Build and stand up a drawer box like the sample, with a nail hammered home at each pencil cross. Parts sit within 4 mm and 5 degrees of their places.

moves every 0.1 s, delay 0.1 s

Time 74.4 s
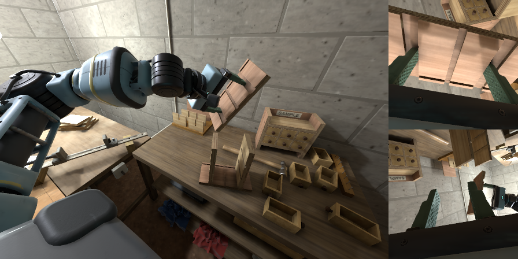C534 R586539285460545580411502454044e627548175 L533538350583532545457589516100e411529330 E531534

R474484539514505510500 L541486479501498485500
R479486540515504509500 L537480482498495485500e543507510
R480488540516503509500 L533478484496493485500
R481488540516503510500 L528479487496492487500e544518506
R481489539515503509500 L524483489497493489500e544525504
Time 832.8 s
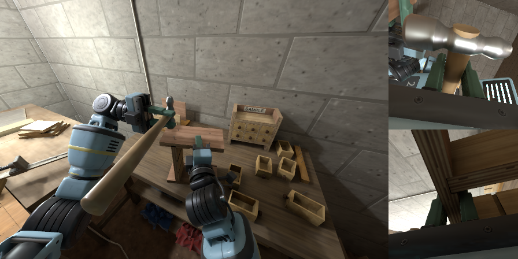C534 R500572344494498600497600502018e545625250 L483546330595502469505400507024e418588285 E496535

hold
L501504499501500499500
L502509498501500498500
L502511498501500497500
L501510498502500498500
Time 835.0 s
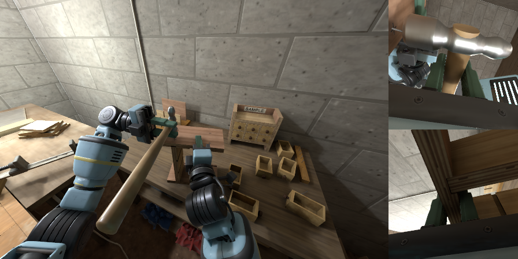C534 R500572344494498600496600502018e545625250 L484554329595499468500400503024e420594282 E496535

L500503500
L500504501
L500505502
L500506502
L500507502
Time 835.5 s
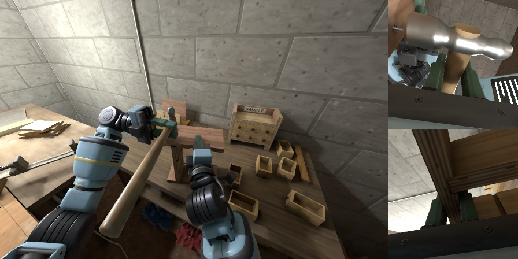C534 R500572344494498600496600502018e545625250 L484554328595499468499400501024e420595282 E496535

L500507503
L500508503
R500501501500500500500 L500500502499500500500
L500500502498500501500
hold
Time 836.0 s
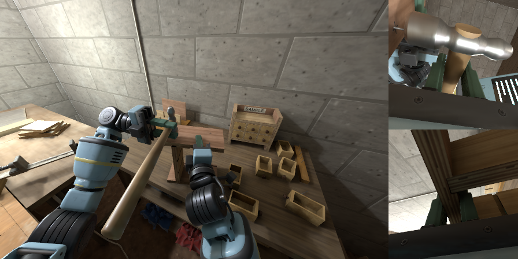C534 R500572344494498600495600502018e544625250 L484554328595499468499400501024e420594281 E496535

R500501501
hold
hold
L500502501499500500500
L500504501
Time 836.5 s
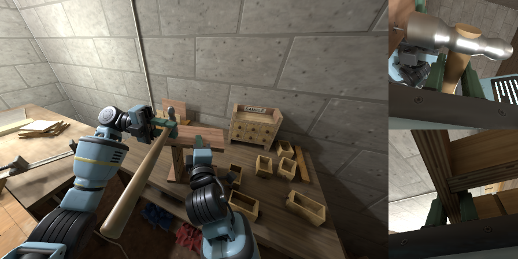C534 R500572344494498600495600501018e544625250 L484554328595499468499400502024e420594282 E496535

L500506501
L500507502
L500507502
hold
hold
L500486502496499501500
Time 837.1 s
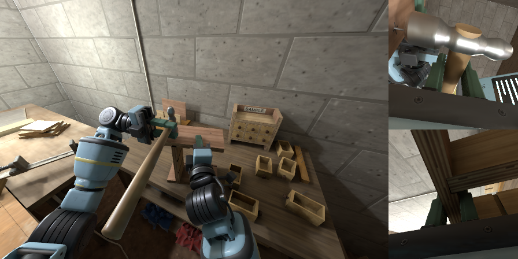C534 R500572344494498600495600501018e544625250 L484554329595498468498400500024e420595282 E496535

L500469503495499501500
L500470501
L500488499
hold
L500499500
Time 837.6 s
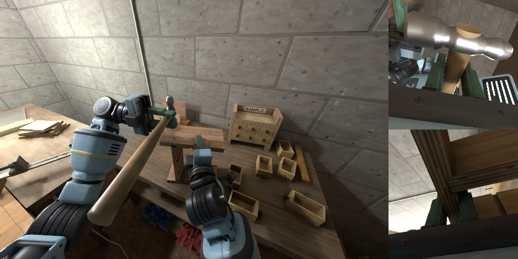C534 R500572344494498600496600502018e545625250 L484545329595498469499400504024e420591284 E496535

hold
R500500500500500501500
R500499500500500502500
R500499501500500502500
hold
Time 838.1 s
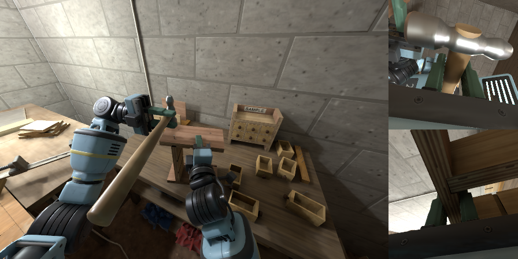C534 R500572344494499600495600501018e544625250 L484545329595498469499400504024e420591284 E496535

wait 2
R499500500501500500500
R499501500501500498500
R500502500500500498500
R500503500500500497500
hold
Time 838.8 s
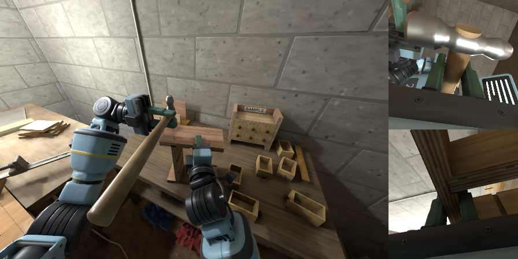C534 R500572344494498600496600501018e545625250 L484545329595498469499400504024e420591284 E496535

hold
L489487503499501503500
L480473505497501505500
L485464503
L495474500
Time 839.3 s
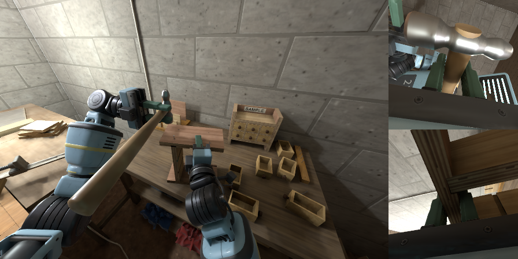C534 R500572344494498600496600502018e545625250 L478538330595501468504400507024e417582288 E496535

L500535501e497520489
L499602504e496553469
L498567503
L500455499
L503417499
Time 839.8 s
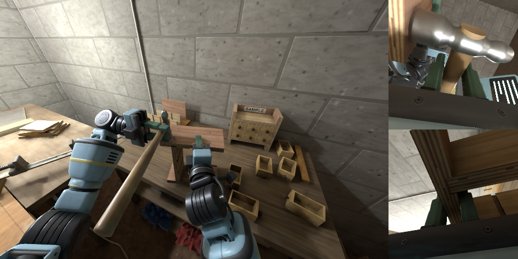C534 R500572344494498600497600502018e545625250 L478555331595500468502400506024e418590284 E496535

R501504500499500498500 L502497498e498498500
L499590503e496544472
L497545503
L499435499
L503427498
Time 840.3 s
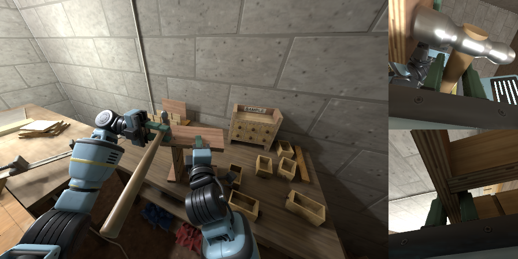C534 R500572344494498600497600502018e545625250 L478553331595500468503400507024e418588285 E496535

L502521499
L498593504e497547472
L497541502
L500467499
R502503501 L502461500
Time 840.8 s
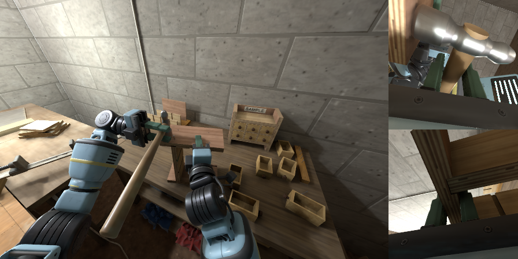C534 R500572344494498600496600502018e545625250 L478555330595501468503400506024e417591283 E496535

L501483499
hold
hold
hold
L500489500
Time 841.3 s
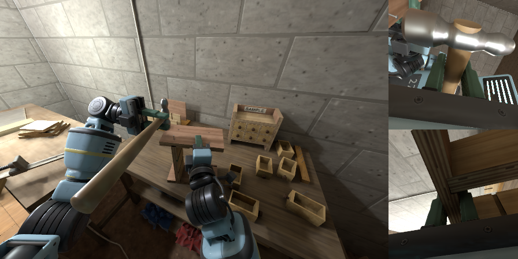C534 R500572344494498600496600502018e545625250 L478548330595501468504400507024e417589284 E496535

L499479500501499500500
L497474499505497501500
L495475499509495502500
L493482499512493503500
L492489499514492504500
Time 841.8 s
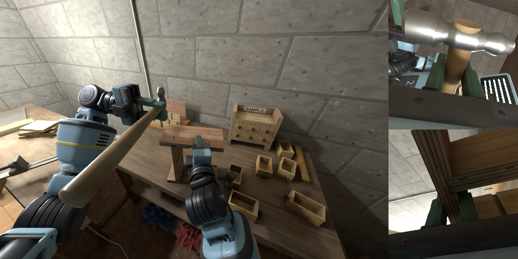C534 R500572344494498600497600502018e544625250 L477537330596506474506400498024e414583287 E496535

L491493499515491504500
L491493499515491504500
L491494499515491504500
L490493499514492504500
L490493500514492504500
